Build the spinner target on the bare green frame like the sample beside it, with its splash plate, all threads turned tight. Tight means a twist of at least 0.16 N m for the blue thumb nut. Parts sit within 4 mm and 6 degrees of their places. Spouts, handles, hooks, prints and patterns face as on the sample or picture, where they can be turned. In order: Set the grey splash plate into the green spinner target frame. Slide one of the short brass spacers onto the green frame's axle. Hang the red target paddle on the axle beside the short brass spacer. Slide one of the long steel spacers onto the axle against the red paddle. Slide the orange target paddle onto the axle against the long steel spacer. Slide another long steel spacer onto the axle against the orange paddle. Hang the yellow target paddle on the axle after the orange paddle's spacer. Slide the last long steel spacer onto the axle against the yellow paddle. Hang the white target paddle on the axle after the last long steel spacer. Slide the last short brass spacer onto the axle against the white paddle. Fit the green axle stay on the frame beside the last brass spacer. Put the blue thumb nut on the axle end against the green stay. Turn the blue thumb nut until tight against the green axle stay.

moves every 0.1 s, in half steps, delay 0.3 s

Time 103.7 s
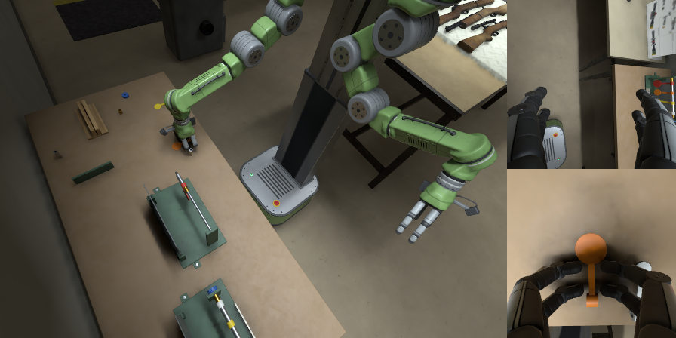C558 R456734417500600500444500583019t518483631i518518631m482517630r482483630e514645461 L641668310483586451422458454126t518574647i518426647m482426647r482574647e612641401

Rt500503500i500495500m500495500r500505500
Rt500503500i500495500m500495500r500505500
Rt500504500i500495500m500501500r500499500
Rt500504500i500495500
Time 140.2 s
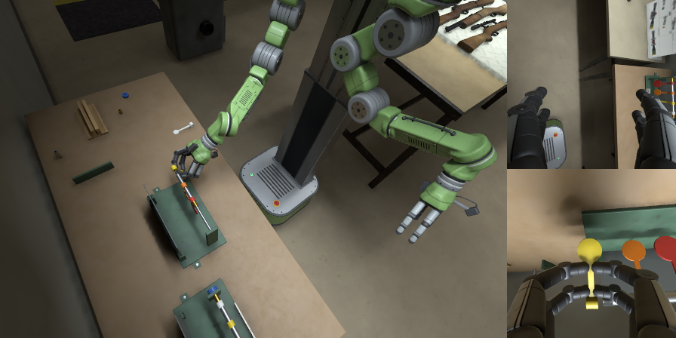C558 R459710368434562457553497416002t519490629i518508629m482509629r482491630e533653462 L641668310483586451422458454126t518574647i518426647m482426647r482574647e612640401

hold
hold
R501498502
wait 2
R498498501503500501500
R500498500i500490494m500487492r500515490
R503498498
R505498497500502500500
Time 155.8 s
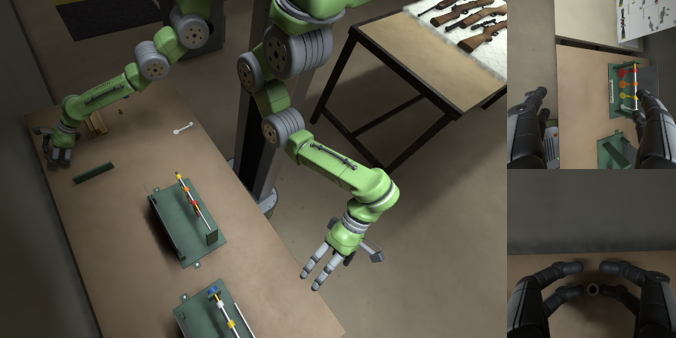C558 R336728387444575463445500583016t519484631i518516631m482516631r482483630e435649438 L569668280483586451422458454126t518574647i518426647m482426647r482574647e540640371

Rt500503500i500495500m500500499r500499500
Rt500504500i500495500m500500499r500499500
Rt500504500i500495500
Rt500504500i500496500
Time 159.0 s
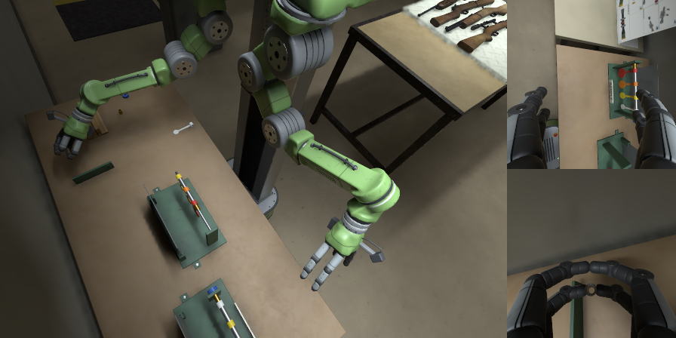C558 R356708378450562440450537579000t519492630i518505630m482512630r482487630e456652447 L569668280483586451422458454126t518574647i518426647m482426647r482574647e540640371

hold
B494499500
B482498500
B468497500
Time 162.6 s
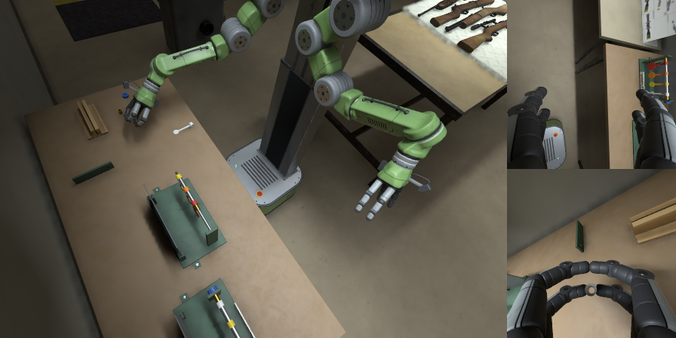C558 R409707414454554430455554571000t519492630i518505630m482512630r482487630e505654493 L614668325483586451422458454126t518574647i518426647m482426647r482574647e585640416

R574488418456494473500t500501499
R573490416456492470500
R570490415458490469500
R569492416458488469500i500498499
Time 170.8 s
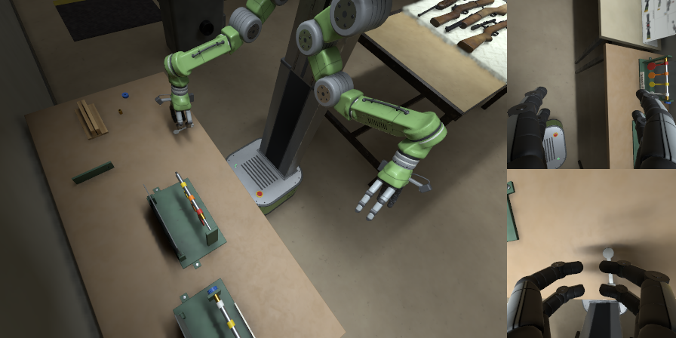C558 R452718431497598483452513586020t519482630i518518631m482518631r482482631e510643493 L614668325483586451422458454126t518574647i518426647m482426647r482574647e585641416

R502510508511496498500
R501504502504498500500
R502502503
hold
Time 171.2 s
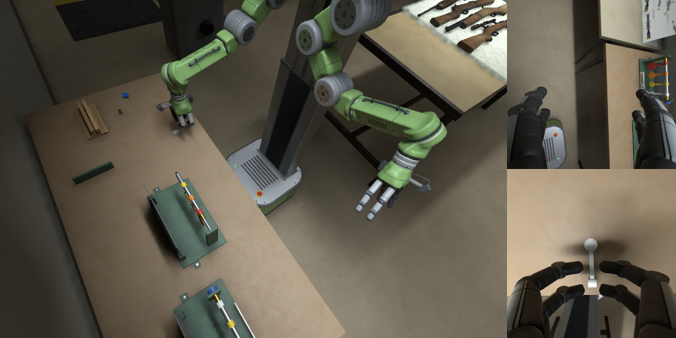C558 R452722435500600498445501584020t519482630i518518631m482518631r482482631e506643489 L614668325483586451422458454126t518574647i518426647m482426647r482574647e585641416

hold
R501500502
hold
hold
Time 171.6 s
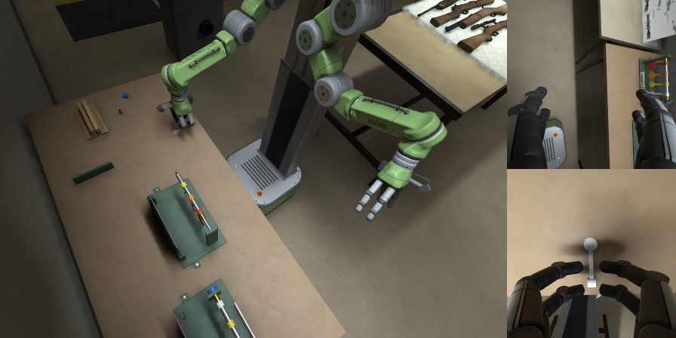C558 R452723436500600499445501583020t519482630i518518631m482518631r482482631e506643488 L614668325483586451422458454126t518574647i518426647m482426647r482574647e585641416

hold
R500504500
R500510500
R500522500500498500500
R500532500
R501538502
R498536501500500500500
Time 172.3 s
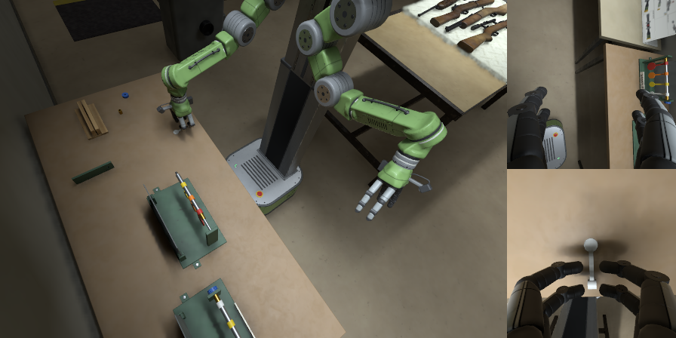C558 R452724435500600499445501583020t519482630i518518631m482518631r482482631e506643488 L614668325483586451422458454126t518574647i518426647m482426647r482574647e585641416

R498528501
R501520502
R501510502
R501504502
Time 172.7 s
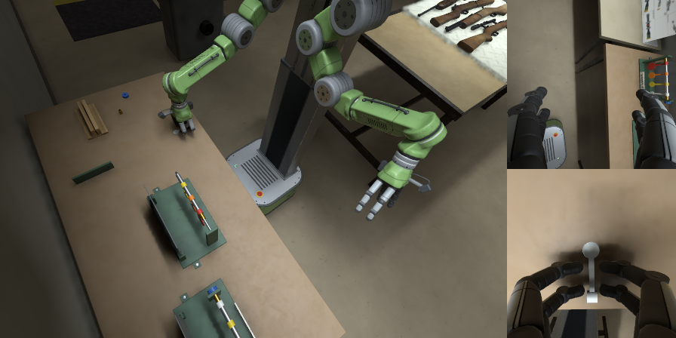C558 R452733435500600500444500583020t519482630i518518631m482518631r482482631e504645486 L614668325483586451422458454126t518574647i518426647m482426647r482574647e585641416

hold
hold
Rt500503500i500497500m500497500r500503500
Rt500505500i500495500m500495500r500505500
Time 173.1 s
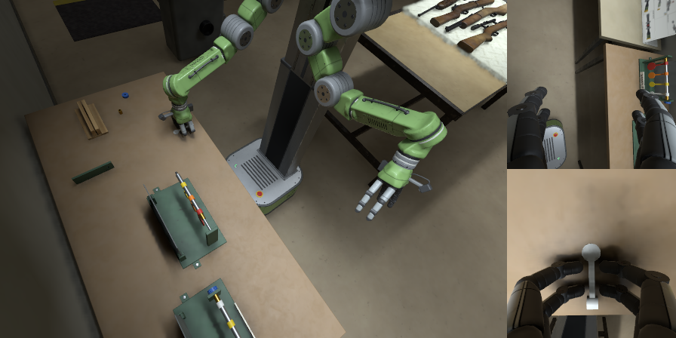C558 R452734435500600500444500583020t519482630i518518631m482518630r482482631e504646486 L614668325483586451422458454126t518574647i518426647m482426647r482574647e585641416

Ri500495500
R502502503t500503500i500495500m500495500r500505500
Rt500503500i500495500m500495500r500505500
Ri500495500r500505500
Rt500503500i500495500m500496500r500505500
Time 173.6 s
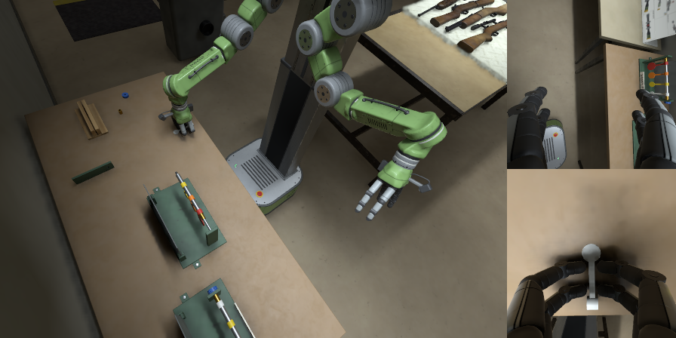C558 R452734435500600500444500583011t519487630i518514630m482514630r482487630e504646486 L614668325483586451422458454126t518574647i518426647m482426647r482574647e585641416

Rt500499500i500499500m500499500r500501500
Rt500502498i500495497m500494497r500505497
Rt500506495i500490493m500489493r500510493
Rt500509494i500487491m500486491r500514491
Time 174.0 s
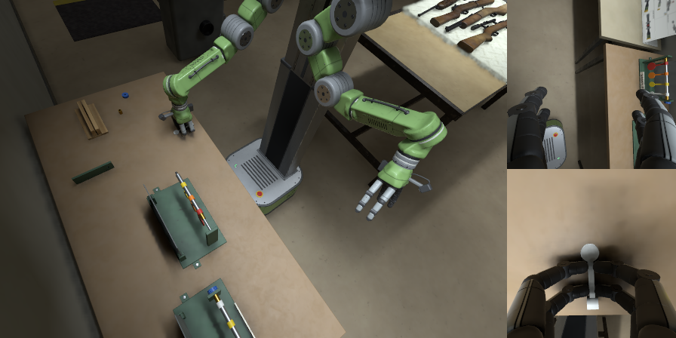C558 R452734435500600499444500583005t519489631i518509631m482511631r482490631e504646486 L614668325483586451422458454126t518574647i518426647m482426647r482574647e585641416

R501498502t500507496i500489493m500487492
R501492502i500489494m500488493
R501480502r500513493
R499466503
R499454503
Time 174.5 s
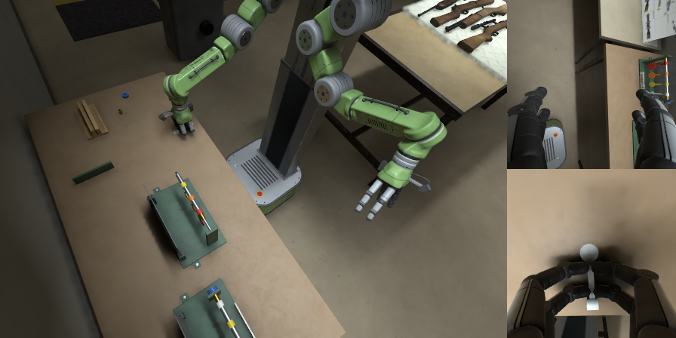C558 R452734435500600500444500583002t519490629i518508629m482509629r482491629e504646486 L614668325483586451422458454126t518574647i518426647m482426647r482574647e585641416

R501450502
R501456502
R501470502
R501486502
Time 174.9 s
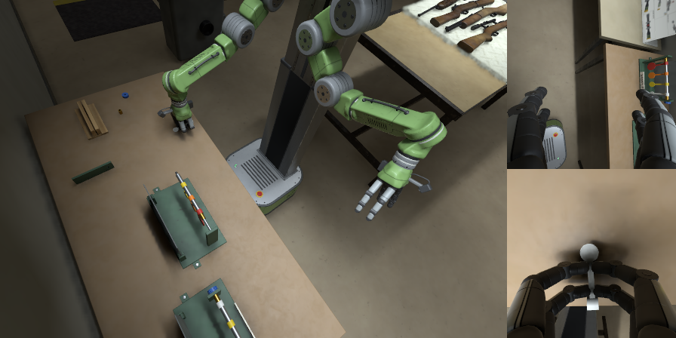C558 R452727435500600499444500583002t519490629i518508629m482509629r482491630e506643488 L614668325483586451422458454126t518574647i518426647m482426647r482574647e585641416

hold
hold
hold
hold
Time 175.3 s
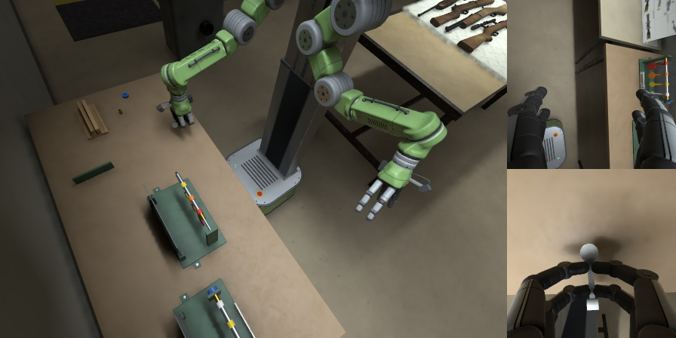C558 R452722435500600499444500583002t519490629i518508629m482509629r482491630e506642488 L614668325483586451422458454126t518574647i518426647m482426647r482574647e585641416

hold
R500500500
hold
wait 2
R501496502499494503500
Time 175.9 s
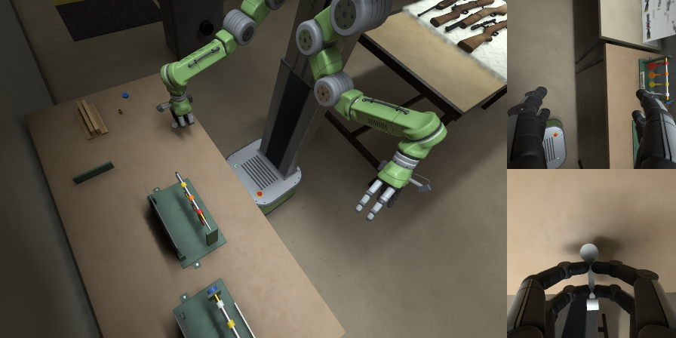C558 R452722435500600499444500583002t519490629i518508629m482509629r482491630e506642488 L614668325483586451422458454126t518574647i518426647m482426647r482574647e585641416

R502492499499488503500
R503486493497476507500
R503480486496466509500
R505478481496456512500r500513491
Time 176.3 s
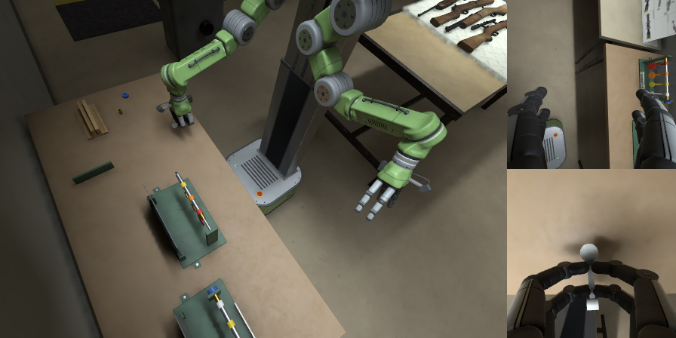C558 R452722435499600499442500581002t519490629i518508629m482509629r482491630e506642488 L614668325483586451422458454126t518574647i518426647m482426647r482574647e585641416

R504476476495450515500
R507478473496446516500
R506480468497446518500
R505482466499448517500
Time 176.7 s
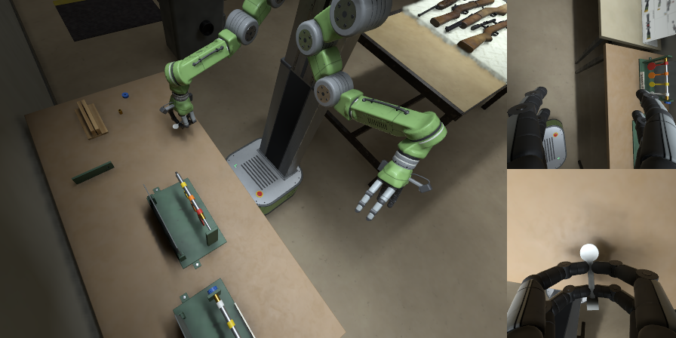C558 R452717430491600495420496560002t519490629i518508629m482510629r482491629e509642490 L614668325483586451422458454126t518574647i518426647m482426647r482574647e585641416

R505484466500448519500
R506484464500448519500
R506484464501448521500
R506486464503448521500
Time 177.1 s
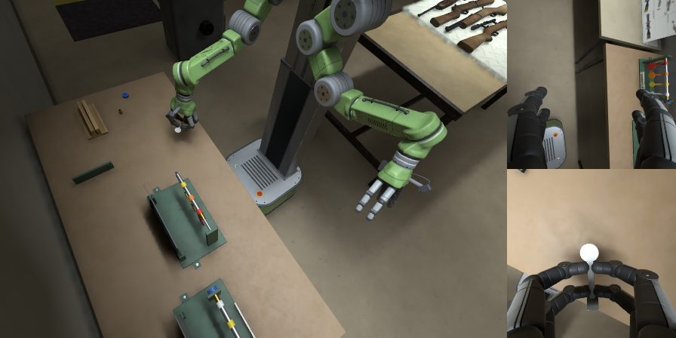C558 R453714424483598490406487531002t519490629i518508629m482510629r482491629e511643491 L614668325483586451422458454126t518574647i518426647m482426647r482574647e585641416

R506486464503448521500
R506488464506450522500
R505488462507450524500
R507488461508450525500e503514493
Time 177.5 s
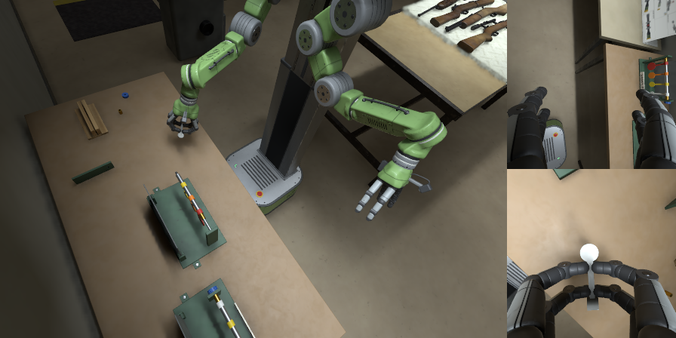C558 R454711416474595484404473495002t519490629i518508629m482510629r482491629e512645491 L614668325483586451422458454126t518574647i518426647m482426647r482574647e585641416

R507488461508450525500
R505492462510452524500
R504490460511452526500
R507492461512454528500
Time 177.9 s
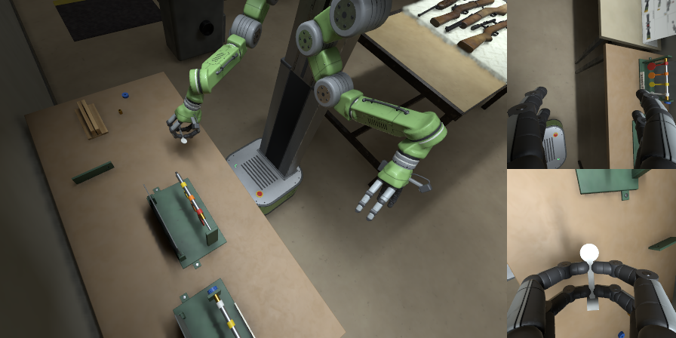C558 R455709408465591478418459460002t519490629i518508629m482510629r482491629e513646490 L614668325483586451422458454126t518574647i518426647m482426647r482574647e585641416

R507492461512454528500
R506492459515456528500
R507494461516456530500
R506496459516456530500
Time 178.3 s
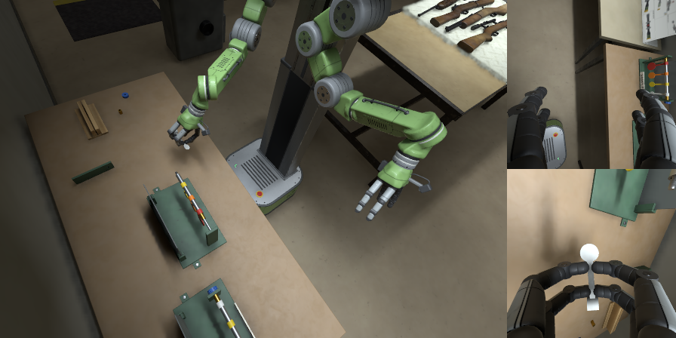C558 R456707398456585472449450430002t519490629i518508629m482510629r482491629e513648487 L614668325483586451422458454126t518574647i518426647m482426647r482574647e585641415

R506498459518456529500
R506498459519458531500t500506497m500487492r500513492
R506498459520460533500
R506502459520460533500
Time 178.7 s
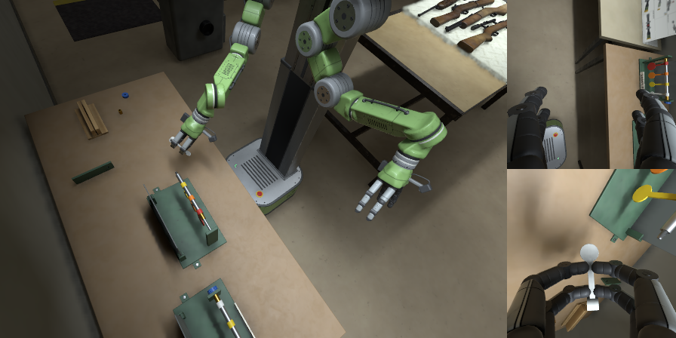C558 R457706389448579467484453413002t519490629i518508629m482510629r482491629e513649483 L614668325483586451422458454126t518574647i518426647m482426647r482574647e585641415

R507504458522460533500
R506506459522462533500
R506508459521466531500
R505512462520470530500
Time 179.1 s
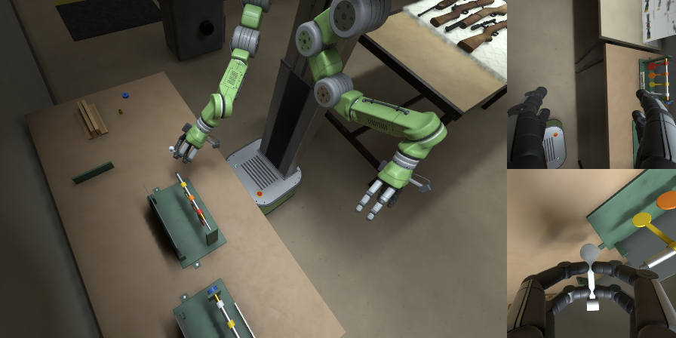C558 R457706379441571462520467408002t519490629i518508629m482509629r482491629e513650477 L614668325483586451422458454126t518574647i518426647m482426647r482574647e585641415

R506514468518472526500
R504514476512478521500
R502512485509486515500
R502508492505492509500
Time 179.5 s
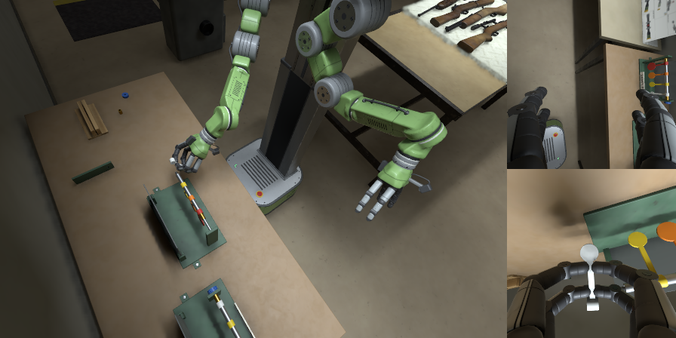C558 R458709371435564459545489411002t519490629i518508629m482509629r482491629e513650470 L614668325483586451422458454126t518574647i518426647m482426647r482574647e585641415

R501504497503496505500
R500502500501498502500
hold
hold
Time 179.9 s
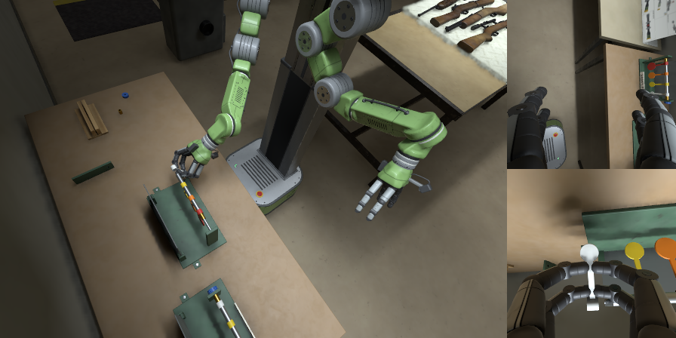C558 R458711368433561457552497415002t519490629i518508629m482509629r482491629e513650468 L614668325483586451422458454126t518574647i518426647m482426647r482574647e585641416

hold
hold
hold
hold
R500498504
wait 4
R501496502500498500500
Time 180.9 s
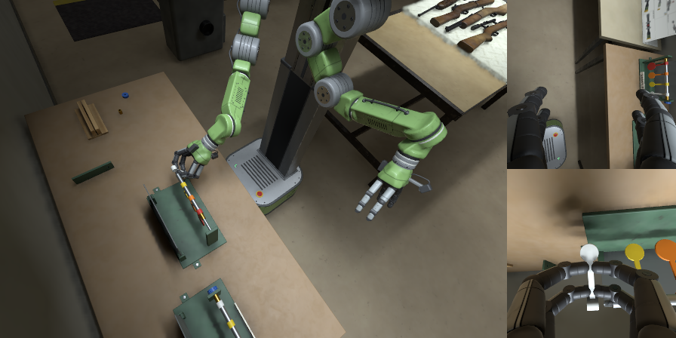C558 R458711368433561457552497415002t519490629i518508629m482509629r482491629e513650468 L614668325483586451422458454126t518574647i518426647m482426647r482574647e585641415

R501496502502498499500
R502496499
R505498497
R508498493499498498500
R508498493
R506498494
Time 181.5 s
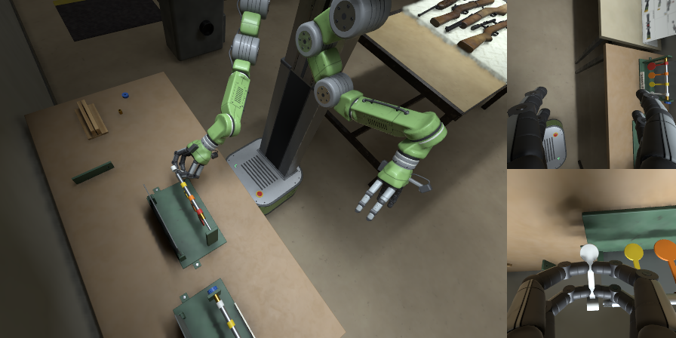C558 R459711368434562457553498415002t519490629i518508629m482509629r482491629e513650468 L614668325483586451422458454126t518574647i518426647m482426647r482574647e585641415

R505498497
hold
R501498502
hold
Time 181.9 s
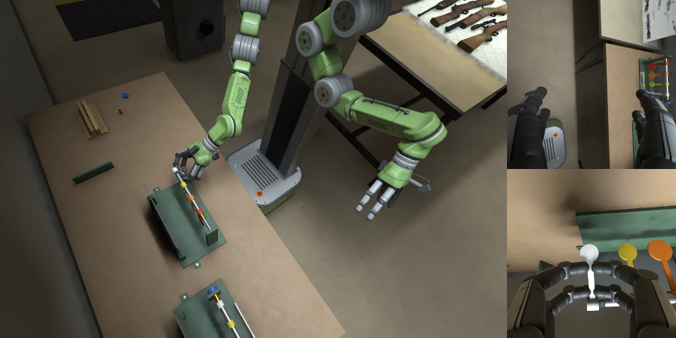C558 R460711366435562456554497416002t519490629i518508629m482509629r482491629e513650466 L614668325483586451422458454126t518574647i518426647m482426647r482574647e585641415

hold
R502500499
R504498495
R510498489
R513496483
R516498481
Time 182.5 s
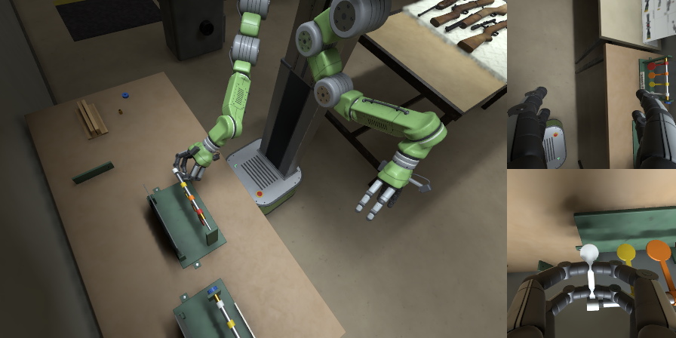C558 R460711365435562456554497416002t519490629i518508629m482509629r482491629e513650466 L614668325483586451422458454126t518574647i518426647m482426647r482574647e585641416

R515498482500500500500t500504498i500492496m500490494r500510494
R510498489t500501499i500497498m500496498r500504498
R506498494t500499500i500501500m500501500r500500501
Rt500499500r500499500
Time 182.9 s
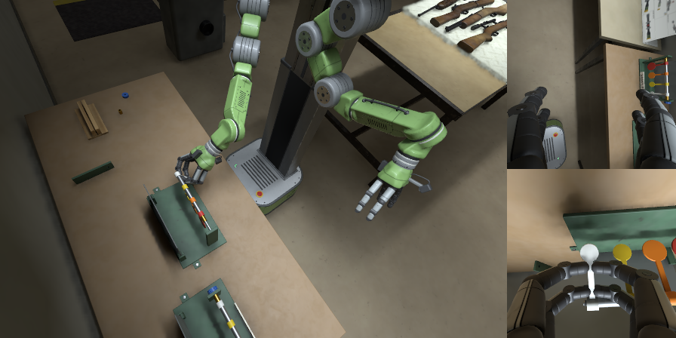C558 R463711361435562456554497416002t519490629i518508629m482509629r482491629e513649462 L614668325483586451422458454126t518574647i518426647m482426647r482574647e585641416

R501498502t500498500i500502500m500502500r500499499
Rt500497500i500503500m500502500r500499499
Rt500494500i500507500m500506500r500494499
Rt500493500i500509500m500508500r500492500
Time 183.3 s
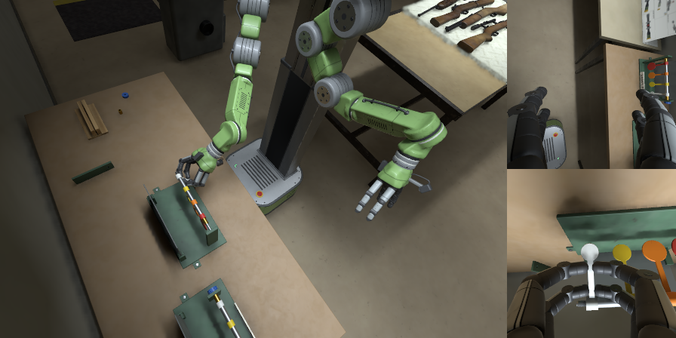C558 R464711360435562456553497416004t519489629i518509629m482511630r482489630e514648460 L614668325483586451422458454126t518574647i518426647m482426647r482574647e585641416

Rt500495501i500508501r500493501
Rt500497501m500504501
hold
hold
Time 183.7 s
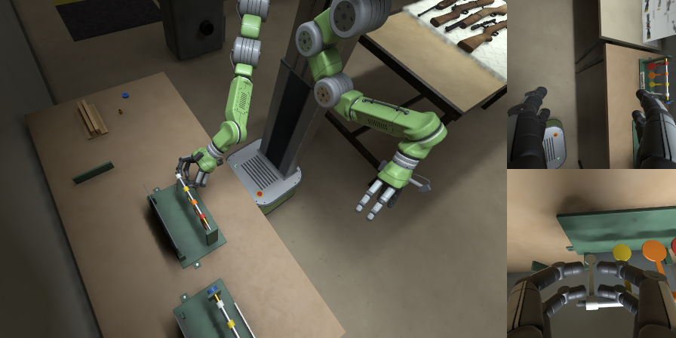C558 R464711360435562456554497416019t519482629i518516629m482517630r482483630e514648460 L614668325483586451422458454126t518574647i518426647m482426647r482574647e585641416

hold
hold
hold
hold
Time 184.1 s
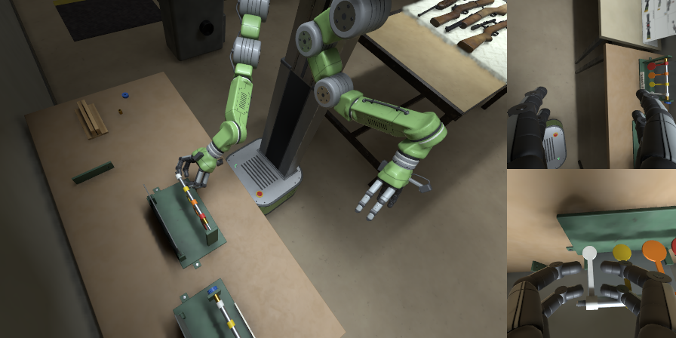C558 R464711360435562456554497416024t519480630i518520630m482520631r482481630e514648460 L614668325483586451422458454126t518574647i518426647m482426647r482574647e585641416

hold
R503496505
R507492508
R513482513499502498500
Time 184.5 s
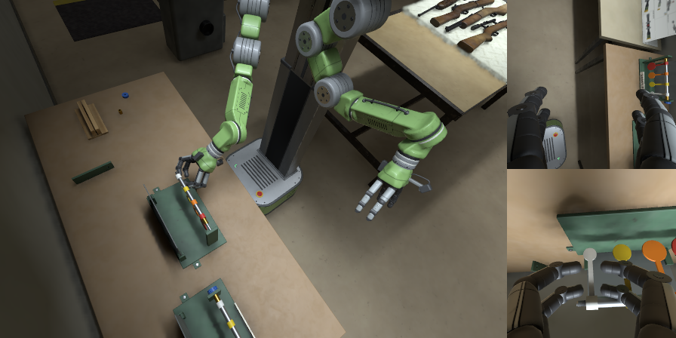C558 R464711360435562456554497416024t519480630i518520630m482520631r482481630e514648460 L614668325483586451422458454126t518574647i518426647m482426647r482574647e585641416

R518472522495506496500t500501500
R515462533487512489500
R505460544479518485500
R484464551472524477500
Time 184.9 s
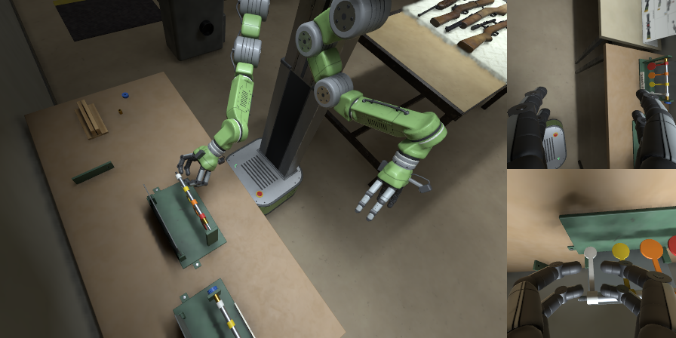C558 R466708362435562457552495415024t519480630i518520630m482520631r482481630e515648463 L614668325483586451422458454126t518574647i518426647m482426647r482574647e585641416

R464474557467530473500
R449482559465532470500
R444488562465534470500
R438494563465534470500
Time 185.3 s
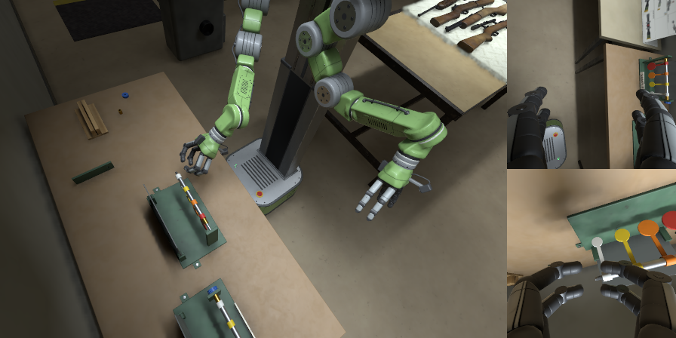C558 R464701372437564455536473411023t519481630i518520630m482520631r482481630e515650475 L614668325483586451422458454126t518574647i518426647m482426647r482574647e585641416

R434498565465534470500
R433500566465536470500
R431500567465536470500
R428504567467536469500
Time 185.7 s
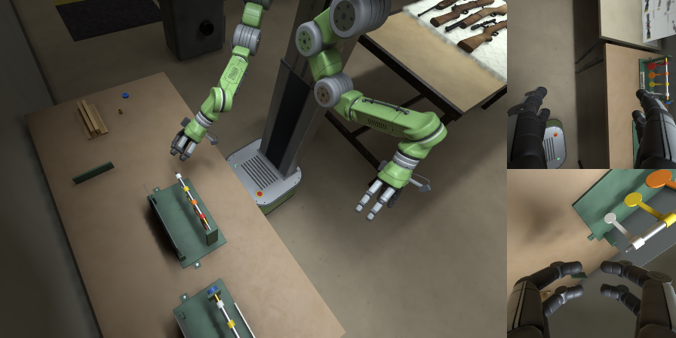C558 R452700384441566454506446416023t519481630i518520630m482520631r482481630e514651486 L614668325483586451422458454126t518574647i518426647m482426647r482574647e585641415

R426508568467534469500
R427508565469536468500
R427508565470536469500
R425508566470536469500
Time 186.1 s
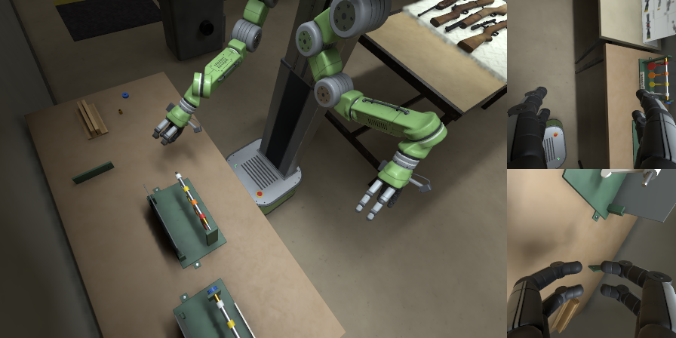C558 R437700397445568452472430434023t519481630i518520630m482520631r482481630e513652492 L614668325483586451422458454126t518574647i518426647m482426647r482574647e585641415

R426512568470536469500
R425512566470536466500
R427514565470536466500
R424514564473538467500
